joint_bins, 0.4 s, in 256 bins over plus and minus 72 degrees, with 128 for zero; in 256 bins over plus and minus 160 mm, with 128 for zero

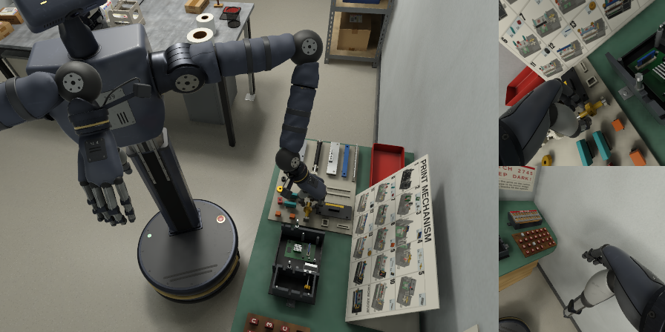R joints 120 8 -84 103 85 -96 95, 435 73 476, 0 0 -100, 100 0 0, 96, tips 15 -12 123, 21 106 124, 4 106 125, -13 107 122, -28 104 102. L joints -9 93 -43 114 28 -52 123, 308 519 37, -7 -12 -99, -45 -88 14, 11, tips 15 -29 124, 15 -65 125, 6 -44 74, -10 -40 66, -21 -39 60. Torso joints 831. Base. Camera 861 269 1020, -61 7 -79, 22 97 -8

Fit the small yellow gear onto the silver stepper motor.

128 128 128 128 128 128 128 255 128 128 128 128 128 128 128 128 128 128 128 128 128 128 128 128 128 128 128 128 128 128 20 128 124 128 128 131 128 128 128 128 128 128 128 128 128 128 128 128 128 128
